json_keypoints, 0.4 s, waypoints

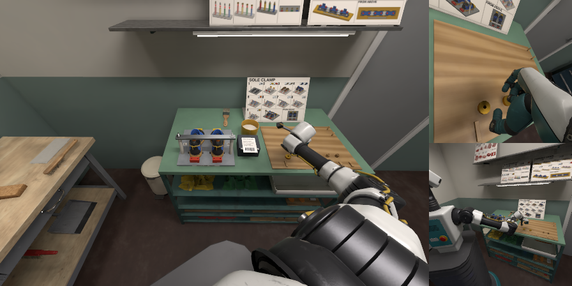R 353 -698 86, 0 0 -100, 34 -94 0, 22, tips 16 21 107, 17 72 107, 6 43 74, -10 40 66, -21 39 60. Base. Head -30 45. Camera 60 -48 710, 61 -35 -71, -50 -87 0
{"arm": {"points": [352.7, -698.3, 205.7, 345.9, -678.9, 85.7, 360.2, -718.0, 85.8], "thumb": [16.2, 21.3, 106.6], "index": [16.8, 72.3, 107.5], "middle": [6.4, 43.5, 73.9], "ring": [-9.7, 40.1, 65.9], "little": [-21.1, 39.0, 59.7]}, "base": [0.0, 0.0, 0.000], "head": [-0.524, 0.785]}

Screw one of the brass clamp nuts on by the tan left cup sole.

{"arm": {"points": [350.3, -696.3, 129.6, 343.1, -674.9, 9.6, 358.4, -718.0, 9.7], "thumb": [16.2, 18.3, 106.6], "index": [15.8, 75.3, 107.5], "middle": [6.5, 43.5, 74.0], "ring": [-9.7, 40.0, 65.8], "little": [-20.9, 39.0, 59.7]}, "base": [0.1, 0.1, 0.000], "head": [-0.522, 0.784]}
